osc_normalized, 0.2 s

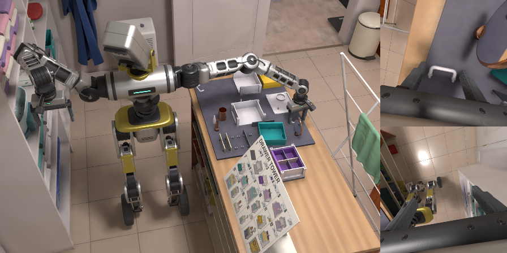R 322 -336 457, 0 0 -100, 0 -100 0, 110. L 119 768 26, 10 2 -99, 15 -99 0, 68. Base. Camera 1463 -46 1547, -67 13 -73, 19 98 -1

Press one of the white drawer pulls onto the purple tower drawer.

[0.000, 0.000, 0.000, 0.000, 0.000, 0.000, -1.00, 0.000, 0.000, 0.000, 0.000, 0.000, 0.000, 0.49, 0.000, 0.000, 0.000]
